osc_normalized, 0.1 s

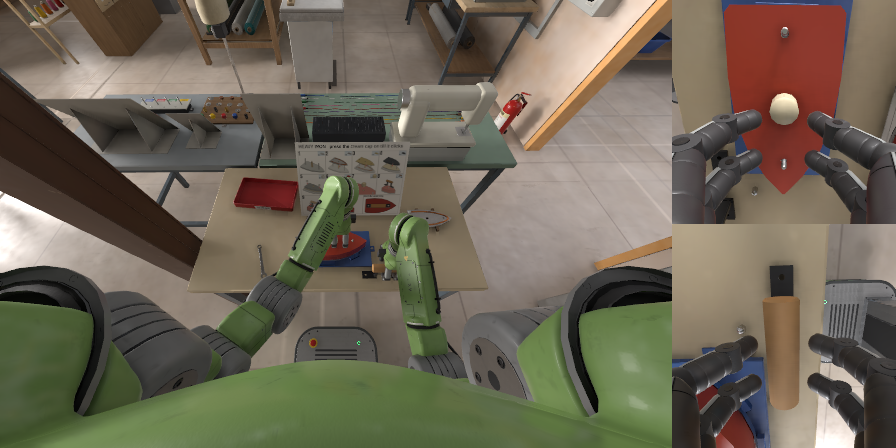R 350 -176 97, 0 -1 -100, -100 -1 0, 40, tips 18 -28 146, 18 28 146, -18 28 146, -18 -28 146. L 454 -12 113, 0 0 -100, 100 1 0, 35, tips 18 26 146, 18 -26 146, -18 -26 146, -18 26 146. Base. Head 0 60. Camera 99 -1 823, 50 0 -87, 0 -100 0

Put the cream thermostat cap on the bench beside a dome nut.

[0.000, -0.011, 0.034, 0.000, 0.000, 0.000, 0.07, 0.000, -0.036, 0.000, 0.000, 0.036, 0.000, 0.000, 0.036, 0.000, 0.000, -0.036, 0.000, 0.000, 0.002, -0.050, 0.000, 0.000, 0.000, 0.44, 0.000, 0.000, 0.000, 0.000, 0.000, 0.000, 0.000, 0.000, 0.000, 0.000, 0.000, 0.000, 0.000, 0.000, 0.000, 0.000, 0.000]
